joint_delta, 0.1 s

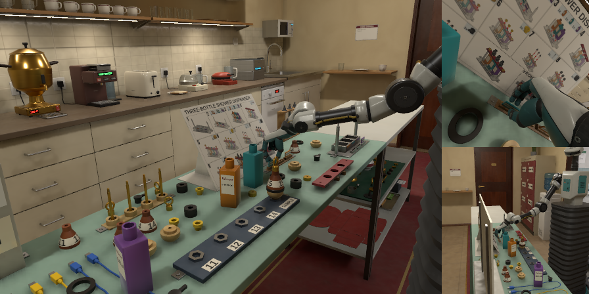R joints 32 -1 45 -18 -38 25, 625 -249 39, 7 -2 -100, 96 -26 7, 13, tips 15 33 124, 24 61 125, 6 61 125, -10 40 66, -22 39 60. Torso joints 459. Base. Camera 318 914 459, 39 -87 -29, -92 -40 -3

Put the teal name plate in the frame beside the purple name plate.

R500500500500500500495t500503501i500495500m500496501r500500500l500500500 B500500500
